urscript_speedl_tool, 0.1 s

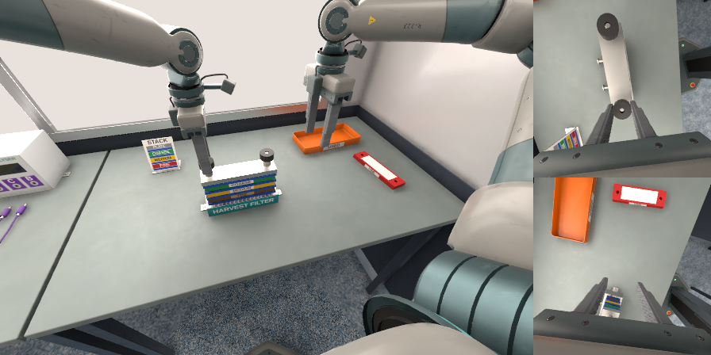R 140 309 500, 0 100 0, 39 0 -92, 66. L -158 347 421, 1 100 0, 25 0 -97, 38. Base. Head -26 43. Camera 519, 0 69 73, 100 0 0

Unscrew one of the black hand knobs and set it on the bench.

speedl(in_tool([0.000, 0.000, 0.000, 0.00, 0.00, 0.00]), a=5) # right
rq_move(123) # right
speedl(in_tool([0.004, 0.001, 0.000, -0.01, -0.01, 1.05]), a=5) # left
rq_move(198) # left
set_base([0.000, 0.000, 0.00])
set_head([0.00, 0.00])
